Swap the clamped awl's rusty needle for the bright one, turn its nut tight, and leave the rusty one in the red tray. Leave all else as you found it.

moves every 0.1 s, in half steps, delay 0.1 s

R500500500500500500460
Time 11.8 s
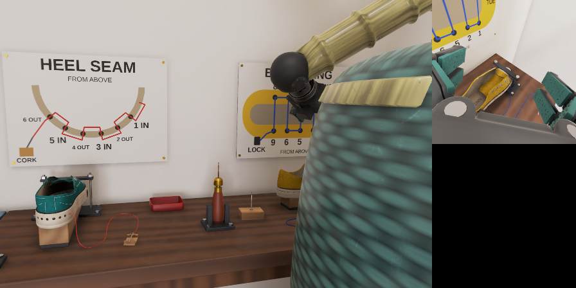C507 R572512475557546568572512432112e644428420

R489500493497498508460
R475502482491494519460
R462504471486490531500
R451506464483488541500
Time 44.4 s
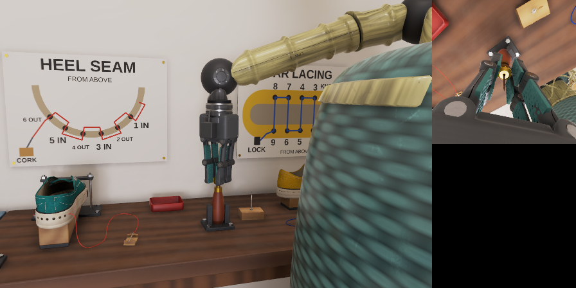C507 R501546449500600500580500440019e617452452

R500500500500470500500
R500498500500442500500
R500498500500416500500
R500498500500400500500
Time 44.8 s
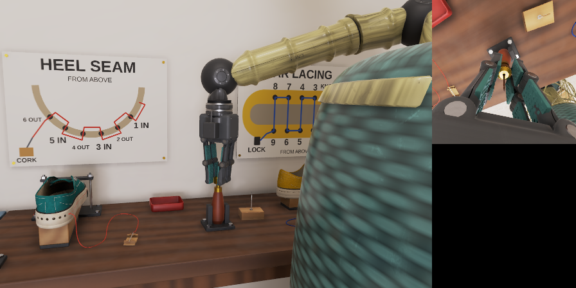C507 R502546449500600500594500467018e618458455

R500498500500392498500
R500498500498390498500e507556534
R500498500498392498500
R500498500500396500500
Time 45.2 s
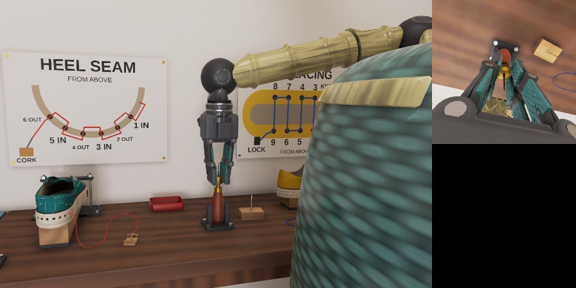C507 R502546449500600500593500537018e619466461

R500496500500396500500
R500496500500396498500e502546524
R500496500498396498500
R500496500498396498500
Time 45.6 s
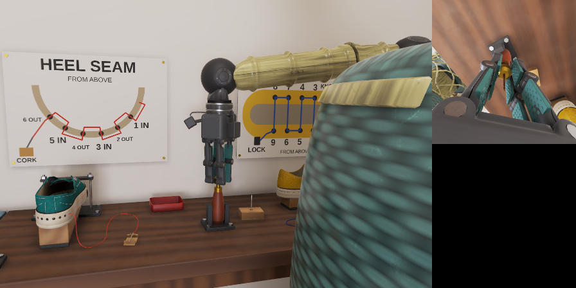C507 R502546449500600500538500592018e620476466

R500496500500396500500
R500496500500396500500
R500496500500394498500e497538514
R500496500500394500500
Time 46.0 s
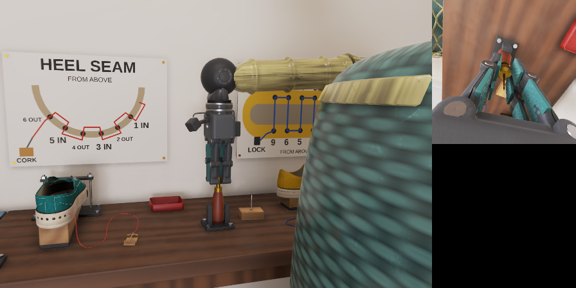C507 R502546449500600500452500588018e620487470

R500494500498396500500
R500494500498396498500e495536512
R500494500500396498500
R500494498500396498500
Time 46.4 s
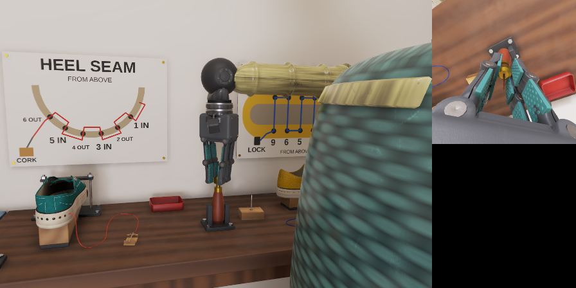C507 R502546449500600500407500537018e620493472

R500494498500396498500e493530509
R500494498500396498500
R500494500500396498500
R500492500500394498500e490526507
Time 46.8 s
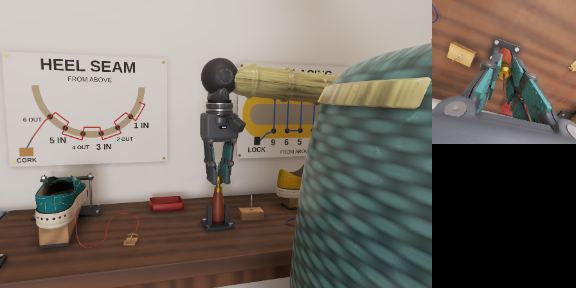C507 R502546449500600500413500451018e618502475

R500492500500398498500e490528507
R500498498500412498500e490522505
R498502498500432498500
R500502498500462500500
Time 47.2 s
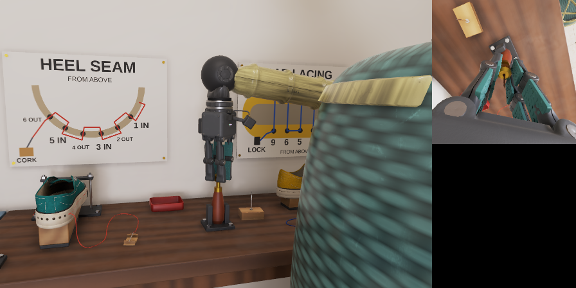C507 R502545449500600500466500406018e617507476

hold
hold
hold
R498484498
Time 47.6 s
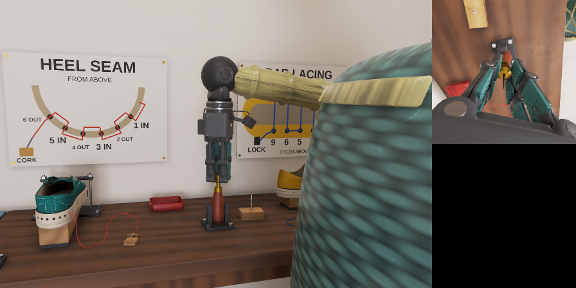C507 R502545449500600500476500403018e617507476

R500468500
R500454498
R500448498e499452488
R498438496500506498500e503428482
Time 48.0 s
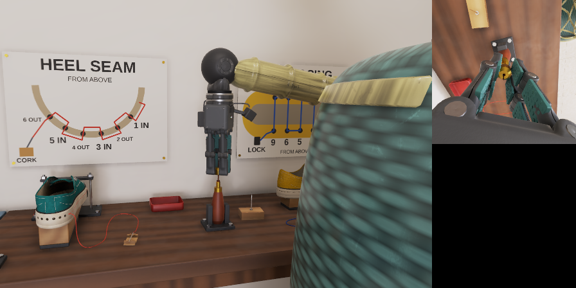C507 R502538449500600500476500403018e617500475

R497434492500516500500e499436482
R492454477500542500500e495448484
R487484463500570500500e489454485
R485496457500584500500
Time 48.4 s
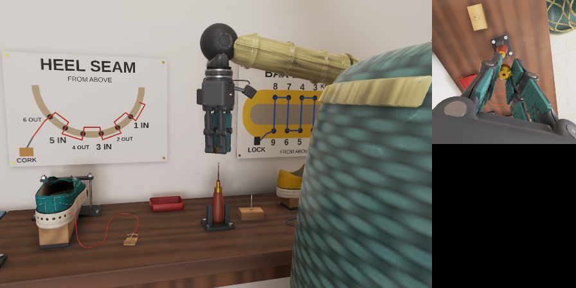C507 R500527445500600500454500411018e615488471

R485498455500586500500
R487502455500586502500
R485512455500588502500
R485540455500586500500
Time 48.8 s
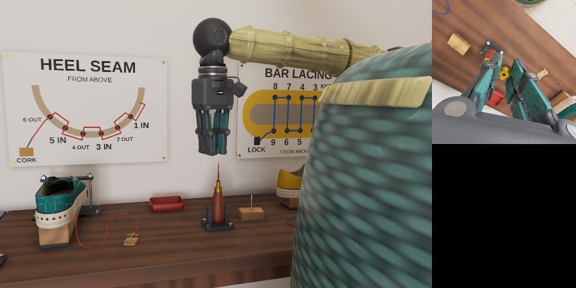C507 R497527435500600500409500458018e612477466

R485568457500582500500e477486494
R487592465500570502500e478506502
R492604473500558502500e477518508
R494608476500548502500
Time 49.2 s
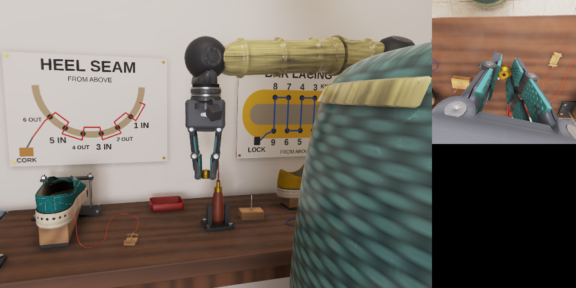C507 R494544427500600500401500514018e607477466

R492602479500540502500
R495586486500528500500
R498568494500514500500
R500548498
